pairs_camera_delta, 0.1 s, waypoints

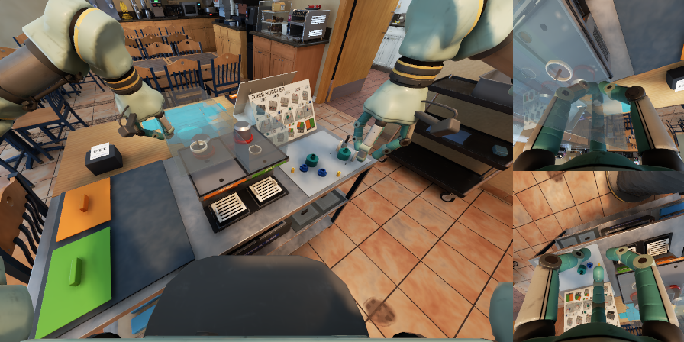R 251 -44 390, 0 70 72, -96 -19 19, 27, tips 0 -22 146, 19 11 147, -19 11 147. L -257 -103 477, 1 46 89, -83 49 -25, 0, tips 0 9 146, 5 -4 145, -5 -5 146. Base. Camera 615, 0 -69 -72

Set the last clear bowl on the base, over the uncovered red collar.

R: position x=+0 y=+0 z=+0 grip=+1 thumb thumb_x=+0 thumb_y=+0 thumb_z=+1 index index_x=+0 index_y=+0 index_z=+0 middle middle_x=-1 middle_y=+1 middle_z=+0 | L: position x=+22 y=+16 z=+38 rotation rx=+0.9 ry=+0.7 rz=-0.8 grip=+30 thumb thumb_x=+0 thumb_y=-25 thumb_z=-17 index index_x=-29 index_y=+16 index_z=-25 middle middle_x=+28 middle_y=+19 middle_z=-27 | base forward=+0 left=+0 turn_left=-0.1
